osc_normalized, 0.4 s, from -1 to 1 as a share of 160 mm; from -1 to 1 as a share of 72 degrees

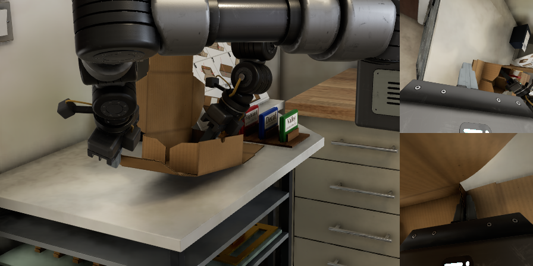R 581 -67 935, 55 18 -82, 4 -98 -19, 3. L 556 276 1011, 44 -46 -77, 6 -84 53, 0. Camera -226 1183 1403, 52 -81 -28, -84 -54 -3

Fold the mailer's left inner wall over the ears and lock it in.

[0.000, 0.010, 0.000, -0.139, -0.012, -0.007, 0.99, -0.001, -0.196, 0.060, 0.002, -0.074, 0.042, 0.73]
